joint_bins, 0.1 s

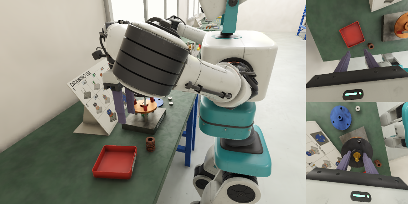R joints 107 23 -91 100 -73 93 21, 415 -55 1039, 0 0 -100, -83 55 0, 48. L joints 136 55 -118 119 118 -88 54, 366 239 1066, 0 0 -100, -6 -100 0, 54. Torso joints 368. Base. Camera 112 724 1394, 28 -84 -47, -96 -29 -5

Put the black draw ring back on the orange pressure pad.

126 128 127 129 126 126 129 75 128 128 128 128 128 128 128 108 128 128 128 128
